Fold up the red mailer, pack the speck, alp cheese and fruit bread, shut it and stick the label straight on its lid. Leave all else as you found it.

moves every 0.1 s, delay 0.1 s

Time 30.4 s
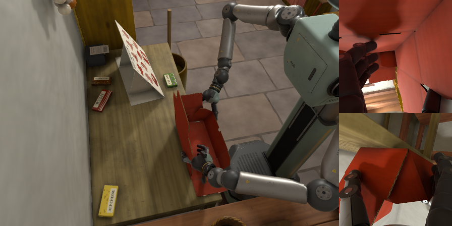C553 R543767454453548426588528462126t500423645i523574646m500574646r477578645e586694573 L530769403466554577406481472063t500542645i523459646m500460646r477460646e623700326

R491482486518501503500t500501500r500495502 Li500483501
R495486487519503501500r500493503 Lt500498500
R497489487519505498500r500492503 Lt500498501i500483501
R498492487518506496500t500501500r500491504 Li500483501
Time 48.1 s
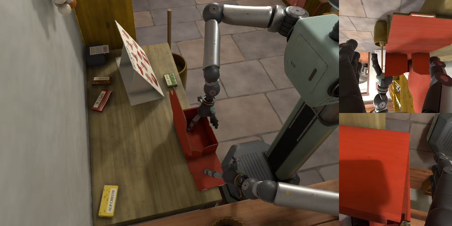C553 R547779447489596476591519537126t500424645i523574646m500574646r477574647e554669526 L566770385466565568407489464126t500575645i523426647m500426647r477426646e654688310

L537507506499491508500
L535509510499491508500
L531511515499490509500
Rt500523507 L525514521499490509500
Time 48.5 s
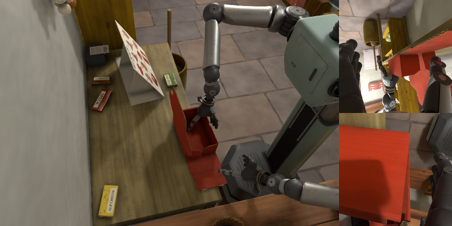C553 R547779447489596476591519537126t500424645i523574646m500574646r477574647e554669526 L583774390446560560417475450126t500575645i523426647m500426647r477426647e669685309

L519516525498489509500
L514517527498489509500e496526507
L512516526498490509500
L506509516
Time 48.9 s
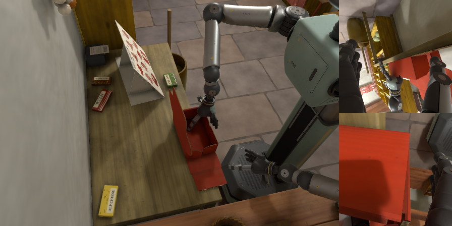C553 R546779447489596476591519537126t500424645i523574646m500574646r477574647e554669526 L589781401432554549429465440126t500575645i523426647m500426647r477426647e669695312

L502504506500498502500
hold
hold
hold
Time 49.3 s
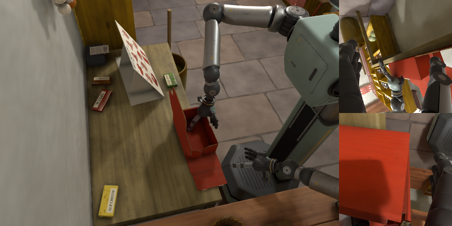C553 R546779447489596476591519537126t500424645i523574646m500574646r477574647e554669526 L589781401430553549430464439126t500575645i523426647m500426647r477426647e669697313

Rt500524507
hold
L499499500
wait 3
R505516504 L496512507499498501500
